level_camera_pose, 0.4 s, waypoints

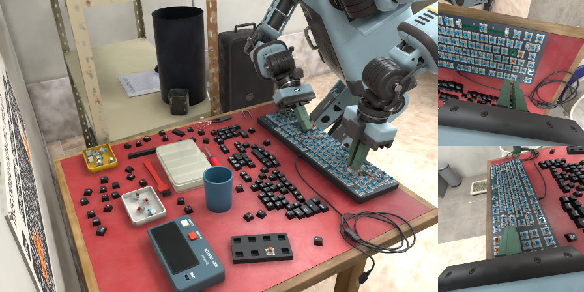R 239 562 971, 31 65 -69, -89 -6 -46, 0. L 297 519 727, -13 99 1, 40 7 -91, 6. Base. Camera 1346, -1 54 84, 100 2 0
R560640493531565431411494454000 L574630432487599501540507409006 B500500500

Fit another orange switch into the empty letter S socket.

R559646494530569435411496454000 L585634440485599501545508411000
